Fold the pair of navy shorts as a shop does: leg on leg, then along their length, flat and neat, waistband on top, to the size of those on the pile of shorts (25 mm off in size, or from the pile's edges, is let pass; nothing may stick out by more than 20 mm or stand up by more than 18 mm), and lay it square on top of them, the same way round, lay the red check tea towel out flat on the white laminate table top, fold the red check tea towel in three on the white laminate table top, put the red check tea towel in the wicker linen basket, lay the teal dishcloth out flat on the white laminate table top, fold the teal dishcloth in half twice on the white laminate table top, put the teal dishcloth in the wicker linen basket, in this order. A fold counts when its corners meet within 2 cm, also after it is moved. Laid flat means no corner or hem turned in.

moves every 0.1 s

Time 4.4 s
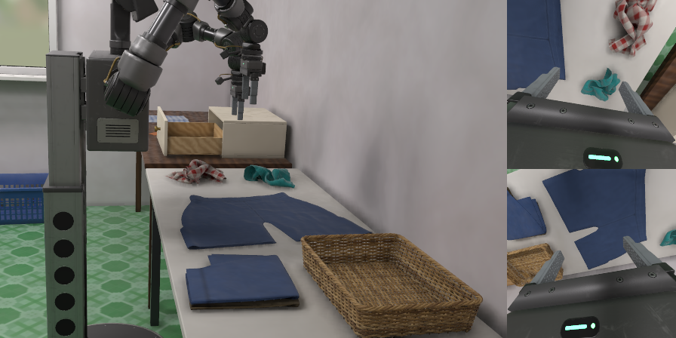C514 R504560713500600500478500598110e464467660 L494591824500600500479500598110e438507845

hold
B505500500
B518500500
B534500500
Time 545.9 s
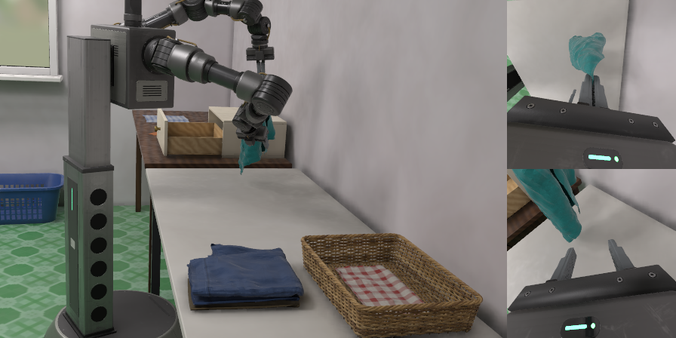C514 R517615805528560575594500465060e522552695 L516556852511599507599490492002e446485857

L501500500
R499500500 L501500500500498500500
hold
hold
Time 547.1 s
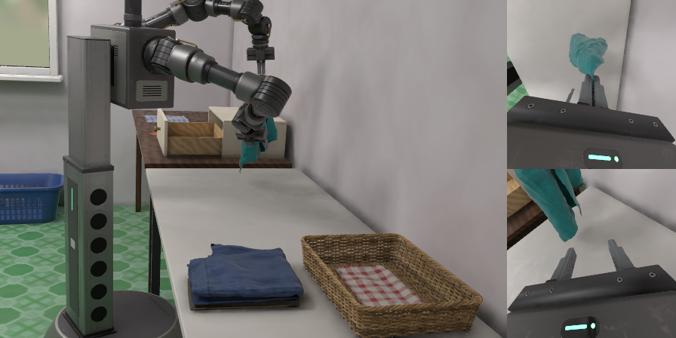C514 R517615805528559576594500466060e521553695 L517556852510599507599490495002e446486855

hold
hold
hold
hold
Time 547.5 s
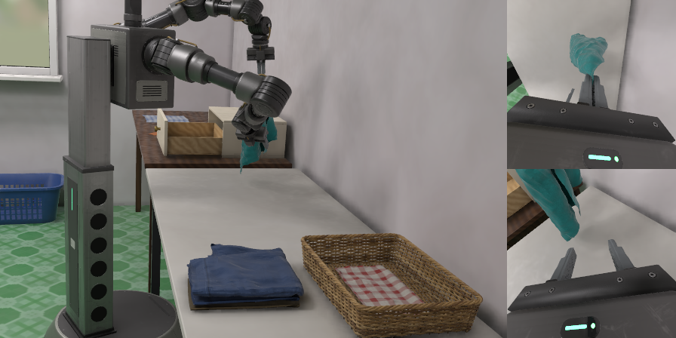C514 R517615805528559576594500466060e521553695 L517556852510599507599490495002e446486855

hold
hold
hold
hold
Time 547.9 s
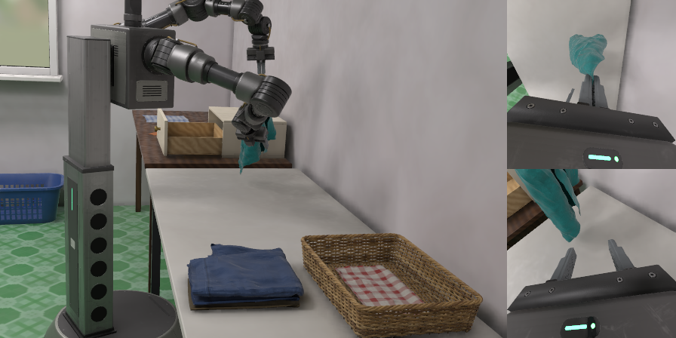C514 R517615805528559576594500466060e521553695 L517556852510599507599490495002e446486855

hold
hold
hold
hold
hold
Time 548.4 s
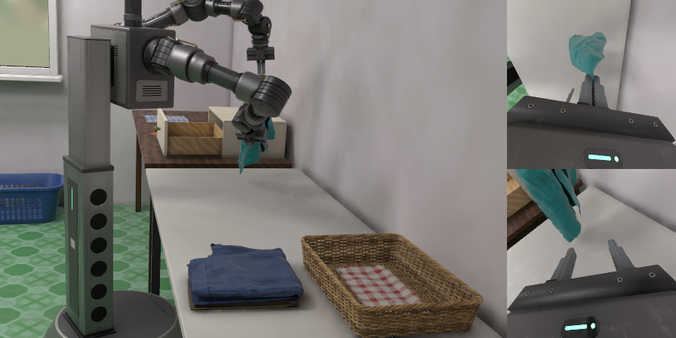C514 R517615805528559576594500466060e521553695 L517556852510599507599490495002e446486855

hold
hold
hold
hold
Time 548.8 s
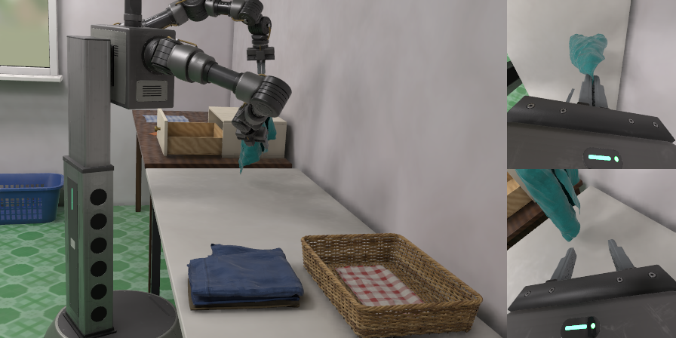C514 R517615805528559576594500466060e521553695 L517556852510599507599490495002e446486855

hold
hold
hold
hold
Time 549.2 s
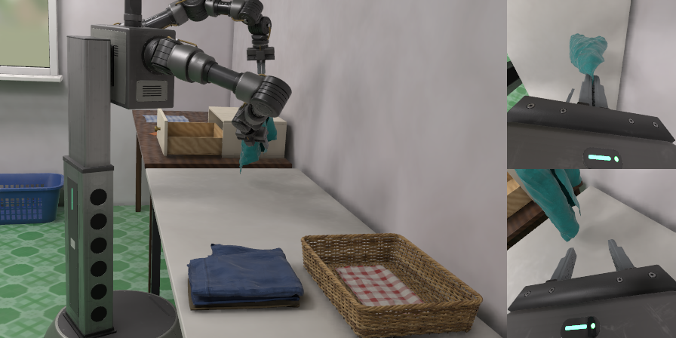C514 R517615805528559576594500466060e521553695 L517556852510599507599490495002e446486855

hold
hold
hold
R501501506502498500500
R502503512504497499496e502505508
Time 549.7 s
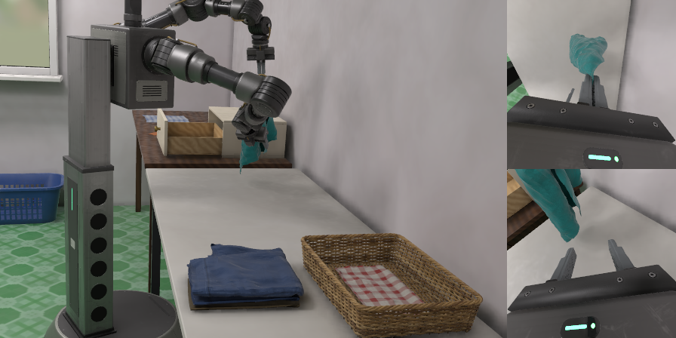C514 R517615806527558577594500467060e521553695 L517556852510599507599490495002e446486855

R503504517505496499500
R503505521506495499496
R504506525507495498500
R504506527508494498496
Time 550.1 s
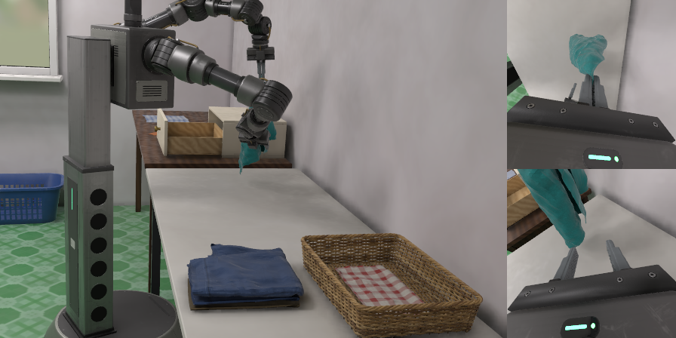C514 R519617815522551583596501474053e523558700 L517556852510599507599490495002e446486855

R504506527508494498500
R504507527508494498500
R504506525507494498500
R504505522507495498496
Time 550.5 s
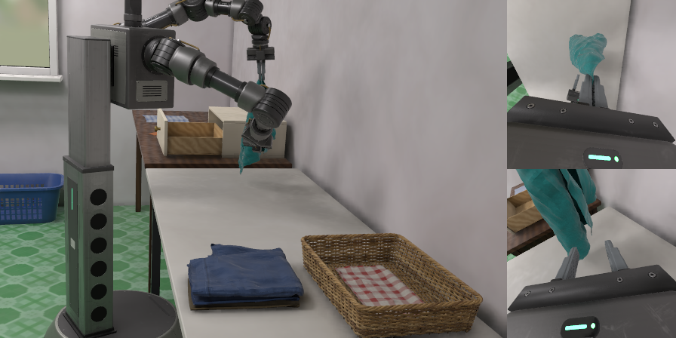C514 R521620826516540590598500483049e523564708 L517556852510599507599490495002e446486855

R503504518506496499500
R501503513504497499500
R500501507
hold
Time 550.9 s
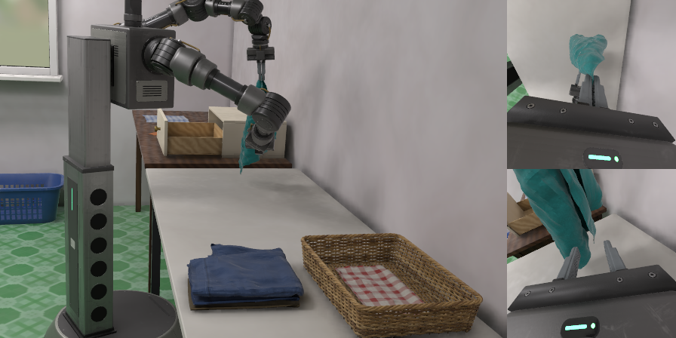C514 R522622832512534593599500487045e523568713 L517556852510599507599490495002e446486855

R500500500
R500500500
hold
hold
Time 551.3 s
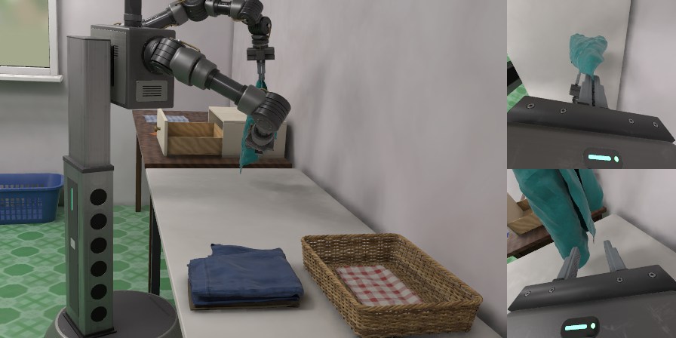C514 R522622832512534593599500487045e523568713 L517556852510599507599490495002e446486855

hold
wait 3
R501501503
R501502507500500500497
R501502511
